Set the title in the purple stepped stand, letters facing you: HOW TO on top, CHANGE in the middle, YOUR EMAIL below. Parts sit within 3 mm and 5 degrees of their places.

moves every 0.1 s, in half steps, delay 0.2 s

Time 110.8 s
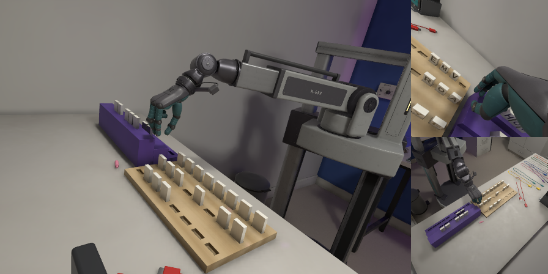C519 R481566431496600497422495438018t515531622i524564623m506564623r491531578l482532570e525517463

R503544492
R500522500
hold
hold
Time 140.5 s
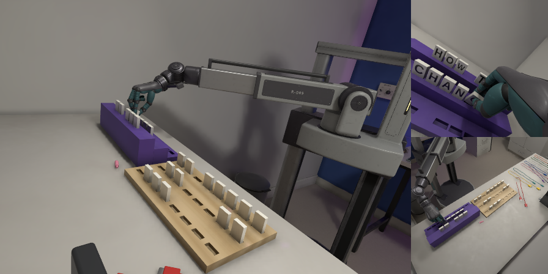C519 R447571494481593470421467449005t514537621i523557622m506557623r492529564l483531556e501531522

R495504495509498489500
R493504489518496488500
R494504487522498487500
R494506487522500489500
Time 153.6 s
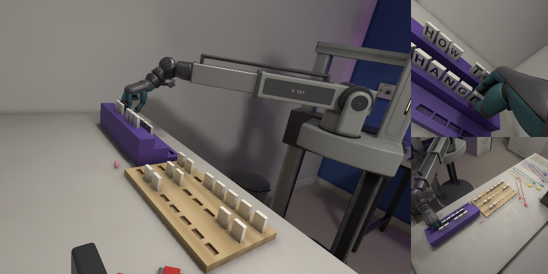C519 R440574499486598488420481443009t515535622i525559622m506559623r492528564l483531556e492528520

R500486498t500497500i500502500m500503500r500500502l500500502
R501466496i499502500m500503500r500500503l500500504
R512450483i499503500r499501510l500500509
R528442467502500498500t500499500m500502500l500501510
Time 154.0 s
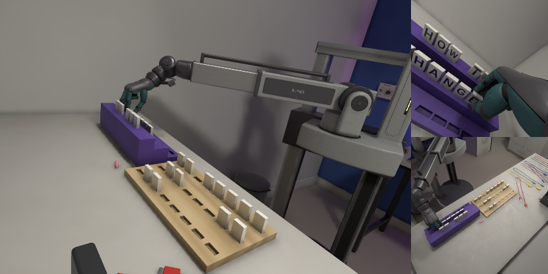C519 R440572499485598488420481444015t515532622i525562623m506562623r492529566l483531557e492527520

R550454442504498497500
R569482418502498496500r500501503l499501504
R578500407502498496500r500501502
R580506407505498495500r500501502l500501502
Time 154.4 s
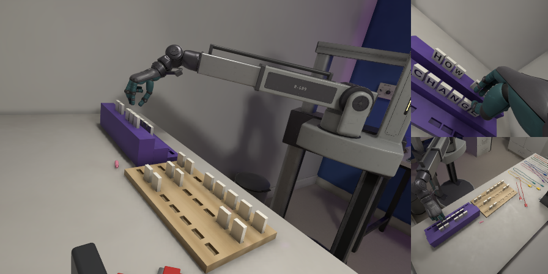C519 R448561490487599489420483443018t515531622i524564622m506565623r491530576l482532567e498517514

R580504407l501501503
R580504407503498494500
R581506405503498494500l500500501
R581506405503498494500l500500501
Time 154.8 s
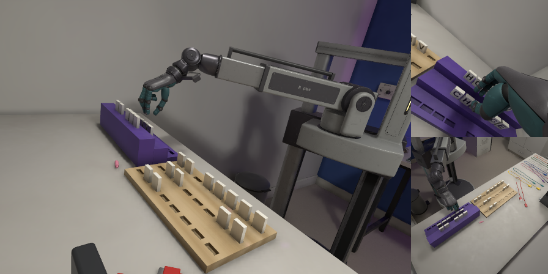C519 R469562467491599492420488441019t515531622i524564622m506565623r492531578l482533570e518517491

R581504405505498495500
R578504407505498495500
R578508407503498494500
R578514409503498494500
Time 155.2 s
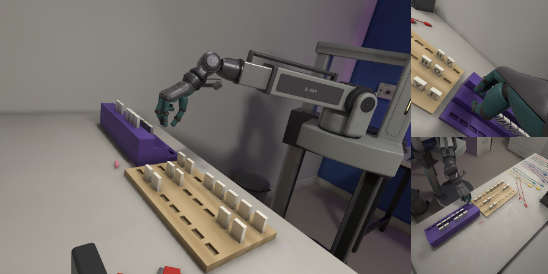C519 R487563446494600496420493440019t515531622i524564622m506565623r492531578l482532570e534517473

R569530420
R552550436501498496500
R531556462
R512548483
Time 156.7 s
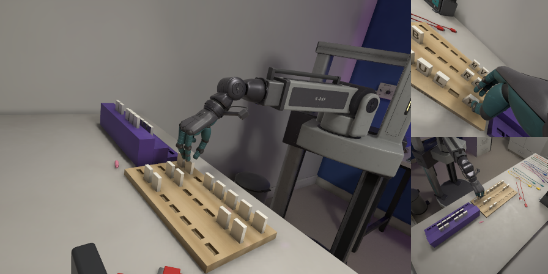C519 R504577427498600497421496439019t515531622i524564622m506565623r492531578l482532570e547527458

R498512498t500502501m500497500
R498524498t500504500i500498500m500495500
R498524498t500505500m500495500
R500520500t500505500i500498500m500494500
R500510500t500504500i500498500m500494500
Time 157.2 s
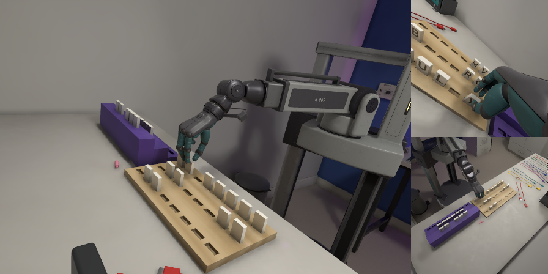C519 R504580427498600497421496439016t515532622i524564623m506562623r492531578l482532570e547529458

Rt500504500i500498500m500494500
R498502498t500499500i500498500m500500499
Ri500497500
Ri500495499
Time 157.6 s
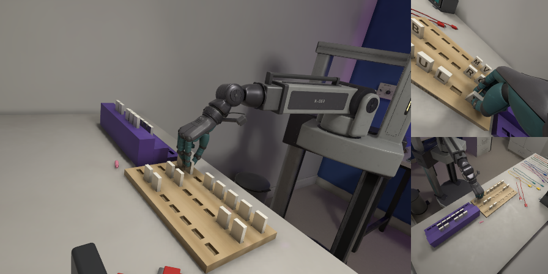C519 R504582427498600497421496439009t515536623i524561623m506557624r492531578l482532570e547531458

Ri500495499
Ri500495499
Rt501509497i499498500m500497499r500500499l500500499
Rt502516494i498496499m500494497r500499496l501499497
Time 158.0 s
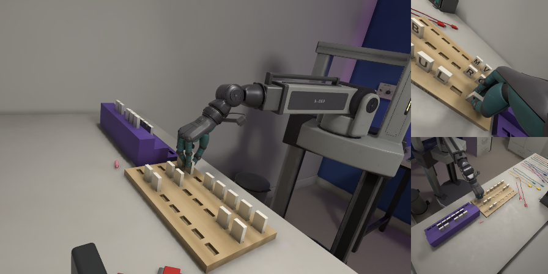C519 R504582427498600497421496439009t515534623i524557622m506558623r492531578l482532570e547531458

Rt503521491i498494498m499491496l502499496
Rt503519492i498492497r500499496l502499496
Rr500499496l502499496
Rt502517493r500499496l501499496
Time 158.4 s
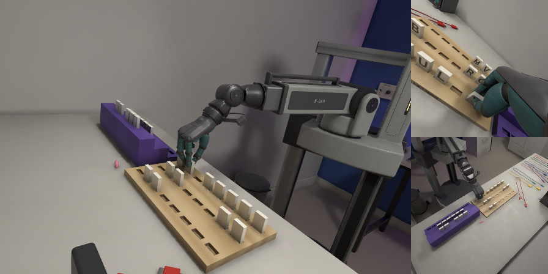C519 R504582427498600497421496439005t515537621i523557622m506557622r492530575l483531567e547531458

R500498500r500499496l501499496
R500484500r500499496l501499496
R498466498r500499496
R498442498r500499496l500500498
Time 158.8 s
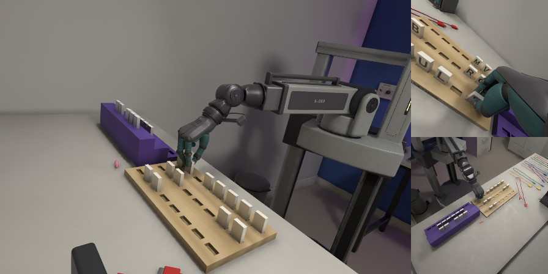C519 R504582427498600497421496439005t514537621i523557621m506557622r492529571l484530562e547530458

R498426502r500499496
R489430525493502505500
R475444551483504510500r500500496l500501499
R465474570476506513500
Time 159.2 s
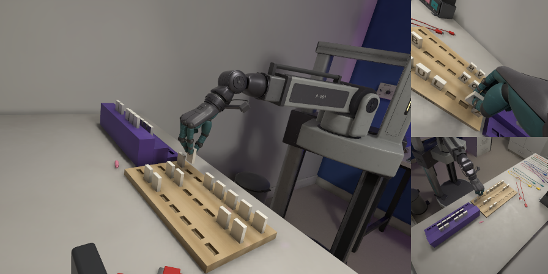C519 R504570427498600497421496439005t514537621i523557621m506557622r492528568l484530559e547521458

R457500581472506515500
R455516585474506515500
R457524583478506513500
R465542568487504508500
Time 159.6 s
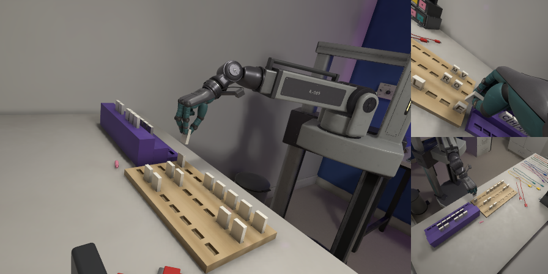C519 R496563441488597481420479444005t514537621i523557621m506557622r492528565l483531557e546521475

R474556547
R485552522
R495542505
R500524498
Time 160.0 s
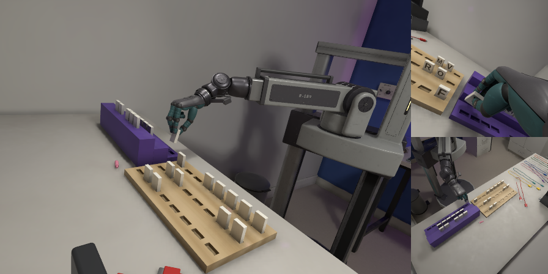C519 R488573457481594470420468450005t514537621i523557621m506557622r492528565l483531557e542534491

hold
hold
hold
hold
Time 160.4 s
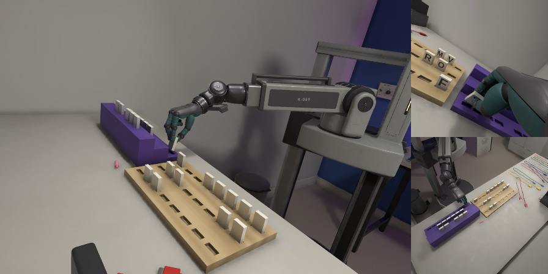C519 R488577457481594471420468449005t514537621i523557621m506557622r492528565l483531557e542536491

Rt501517494r500501498l501500500
hold
R499500496
hold
hold
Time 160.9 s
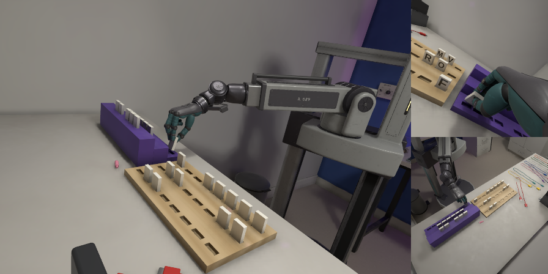C519 R488577457481594471420468449005t514537622i523557621m506557622r492529565l483531557e542536491

hold
R500502498
hold
hold
hold
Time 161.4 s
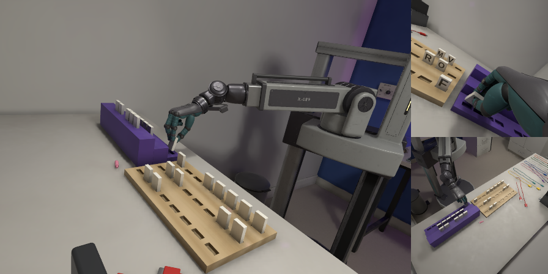C519 R488577457481594471420468449005t514537622i523557621m506557622r492529564l483531556e542536490

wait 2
R500504498502500496500
R502510496505500495500
R502510498
R504506501
R504504502
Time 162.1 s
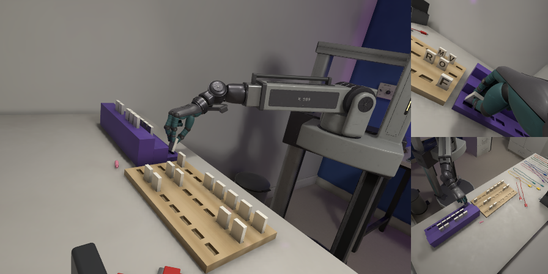C519 R488578457483595472419470449005t514537622i523557621m506557622r492529564l483531556e542536490

R501504504
R498504502503498494500
R494504497507498491500
R493504493513498490500t502517493i499492498m500490496
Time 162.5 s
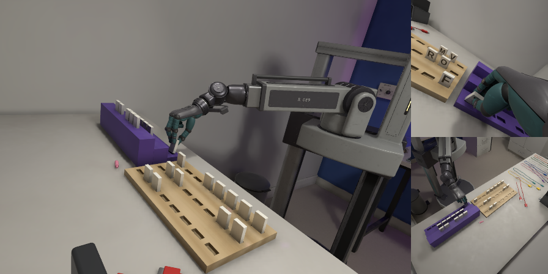C519 R489580457483595473419471449005t514537622i523557621m506557622r492529564l483531556e542537490

R491504489520498486500
R492506487522498487500
R494506487519498490500
R495506489517498492500
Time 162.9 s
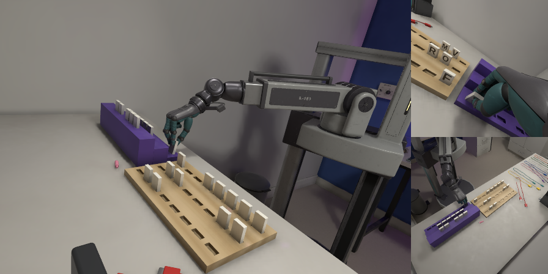C519 R488581457492598482418483445005t514537622i523556622m506557623r492529564l483531556e537534487

R497506490517500496500
R499504492512500498500
hold
hold
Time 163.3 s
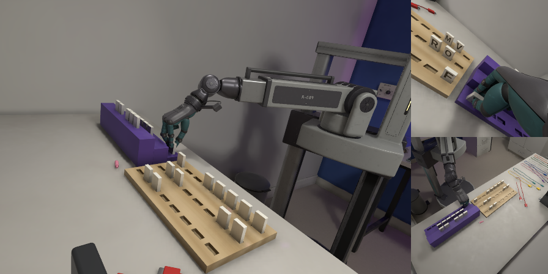C519 R487582455498600496418496443005t514536622i523556621m506557623r492529564l483531556e533531480

hold
R502504498493500511500t501510496i499496499m500495497
R504504499485500520500t500501500i500499500m500499500r500500499
R504504501490500515500t500499500i500501500m500501500r500499500
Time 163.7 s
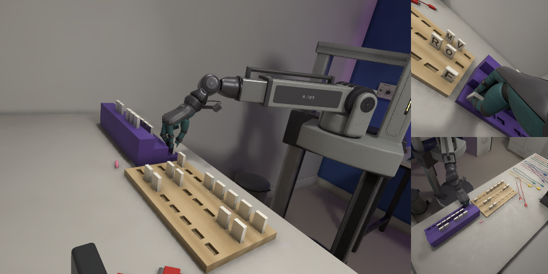C519 R487582455498600498418497443005t514536622i523556621m506557623r492529564l483531556e533531479

R500504498r499500500
Rt501500500i500501501m500501500r500501500
Rt501499500m500501500r500501500
Rt501496500i500505501m500505500r500500499
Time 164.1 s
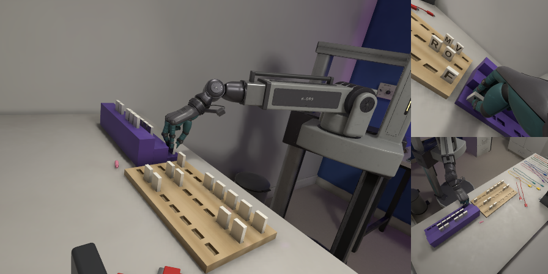C519 R488582455488599491419485443009t514534622i523557622m506558623r492528565l483530557e538534482

R500486500t501494499i500507501m500506500r499500504l500500502
R500464500t501497500r499501507l499500508
R499440490t500499500r499501505l499500507
R501422478502498496500t500501500r500501503l499501509
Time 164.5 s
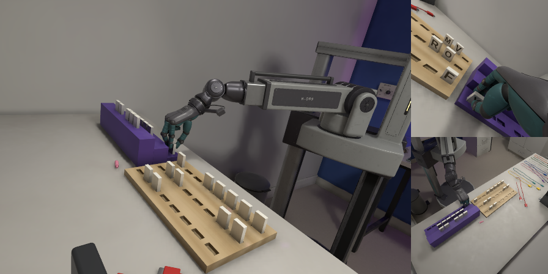C519 R488581455488599491419485443016t515531622i523562623m506562623r492529566l483530557e538533482

R502432450505498495500r500501503
R505462414505498495500r500501503l500502505
R507490394505496493500r499501503l501501502
R508506388505496493500r500501503l501501502
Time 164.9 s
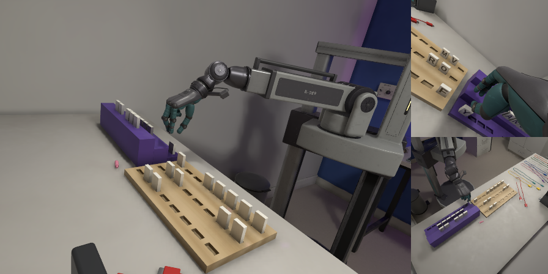C519 R488566447491599493419489442019t515530622i523565623m506564623r492530574l482531567e537519472

R507522394505496495500r500500502l500501502
R506538404503496494500r500500502l500501502
R505548432501498496500
R502548466
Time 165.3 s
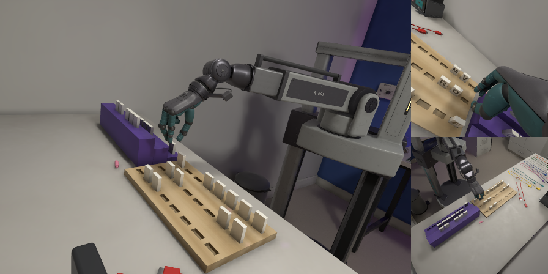C519 R490567426496600497420495440019t515530622i523565623m506565623r492531577l482532569e535519456

R502536488
hold
hold
hold
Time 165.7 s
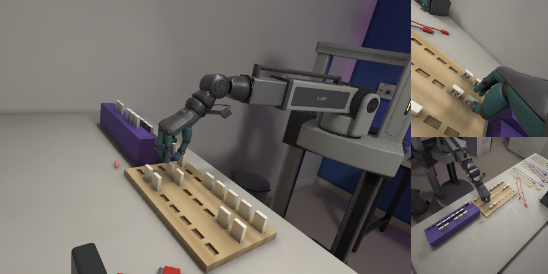C519 R491577417498600497421496439019t515530622i523565623m506565623r491531578l482532570e534527448

R498500500
hold
R498500502
hold
hold
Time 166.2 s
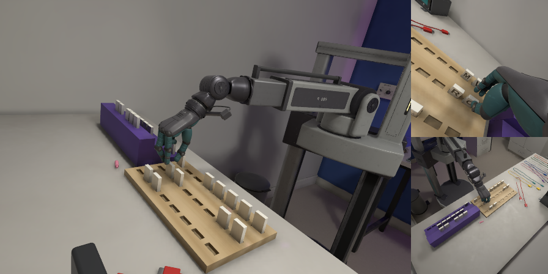C519 R491577417498600497421496439019t515530622i523565623m506565623r491531578l482532570e534527448

R498502498i500499500m500499500
R498512498t500504500i500494499m500496500
R500522498t500505500i500493499m500495500
R500524500t500505500i500494499m500495500
R500522500t500504500i500495499m500495500
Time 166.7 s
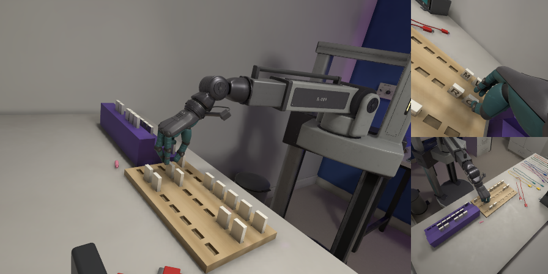C519 R490578417498600497421496439017t515531622i523563623m506563623r491531578l482532570e534528449

Rt500504500i500496499m500495500
Rt500501500i500499500m500499500
Rt501508497i499498499m500497498r500500498l501500499
Rt502515493i499495498m499494496r500499496l501499496
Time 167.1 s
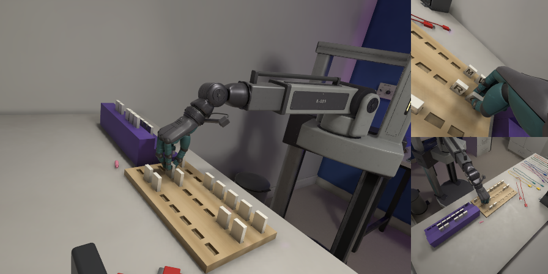C519 R491582417498600497421496439007t515535623i524557622m506558623r491531578l482532570e534531449

Rt502519491i498492497m499491495l502499496
Rt502517493i498491498r500499496l502499496
Rr500499496l502500496
Ri499490497r500499496l501499496
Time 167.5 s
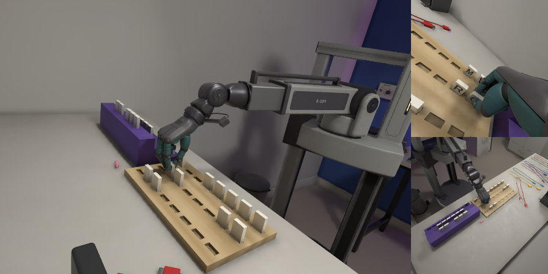C519 R491582417498600497421496439005t515537621i524557622m506557622r492531575l482532567e534531449

R500498498t502516493r500499496l501499496
R500480498i499491497r500499496l500499496
R498458502
R496436518r500499496l500500498
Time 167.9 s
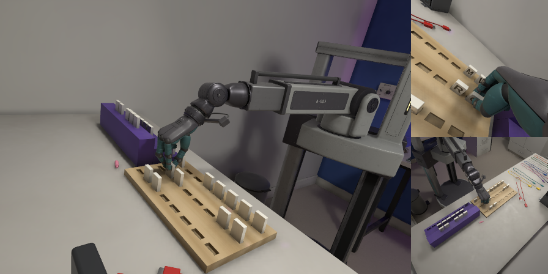C519 R491582417498600497421496439005t515537621i524557622m506557622r492530571l484531562e534531449

R493422535
R490432565496502503500r500500496l500501498
R485452589489502507500
R483468603483502510500
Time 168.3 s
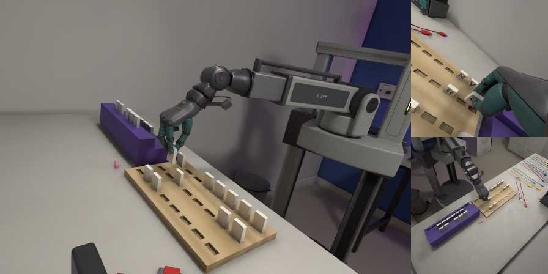C519 R490569421497600497421496439005t515537621i524556622m506557622r492528568l483530558e534520452

R483476605480504512500r500500497
R482476607480504512500
R483482603480504512500
R484506593482504512500
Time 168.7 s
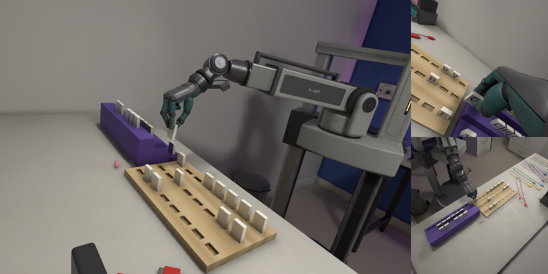C519 R486559445489598483420481443005t515537621i524556622m506557622r492529565l483531556e536517480

R486534579485502508500
R492566545
R497586512500502502500
R499578496
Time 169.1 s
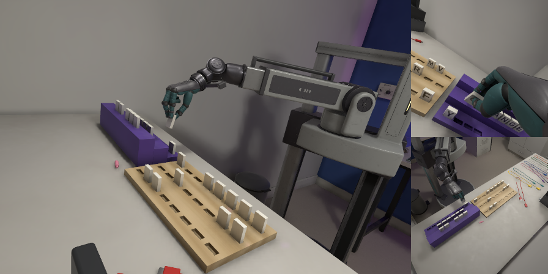C519 R483561463482594471421469447005t515537621i524556622m506557622r492529564l483531556e537523495

R501554496
R500526498
R500508498
hold
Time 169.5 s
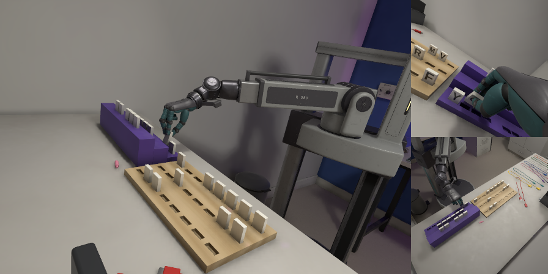C519 R483577465480594471421467448005t515537621i524556622m506557622r492529564l483531556e537536497

hold
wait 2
R501500496
hold
hold
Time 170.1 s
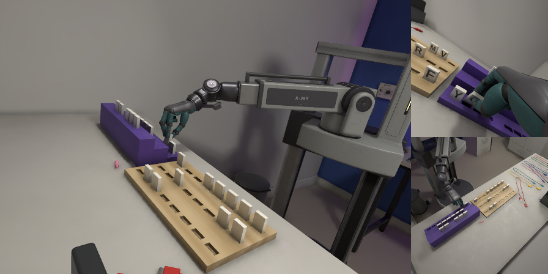C519 R483578464480594471421468448005t515537621i524556622m506557622r492529564l483531556e537537497

hold
R500502498498500498500
R500506498495502495500
R502508500495504495500m500493497
R502506502
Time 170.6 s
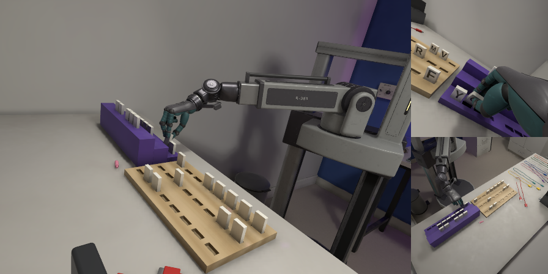C519 R483578464481594470420468449005t515537621i524556622m506557622r492529564l483531556e537537497

R502504502
R502504502
R500504502502498498500
R496504499505498493500
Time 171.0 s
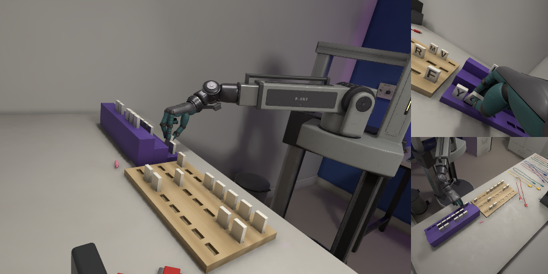C519 R484579465482593469419468451005t515537621i524556622m507557623r492529564l483531556e537538498

R495504495509498489500
R493504489518498488500
R492504487522498487500
R494504487522498489500
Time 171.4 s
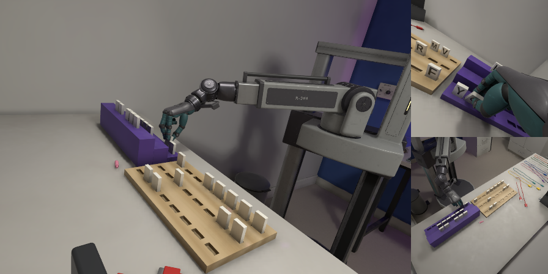C519 R483580465488596474418476448005t515537621i524556622m507557623r492529564l483531556e535537497

R496506487519500490500
R497506490517500494500
R497506492512500498500
R499502494508500499500
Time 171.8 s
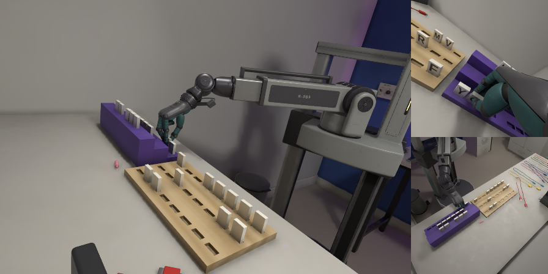C519 R482582463497599490417492444005t515537621i524556622m507557623r492529564l483531556e529532489

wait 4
R500502498
R500504498
hold
hold
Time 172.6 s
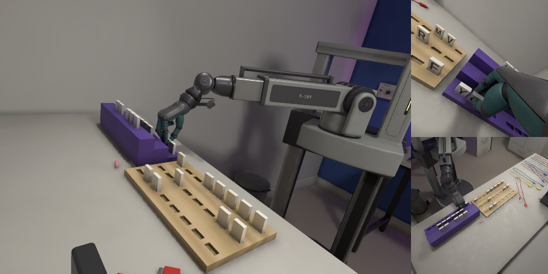C519 R482582463497600494417494444005t515537621i524556622m507557623r492529564l483531556e529532487

R498500498
hold
hold
hold
R502504498493500511500t501510496i498494498m499495498r500500499
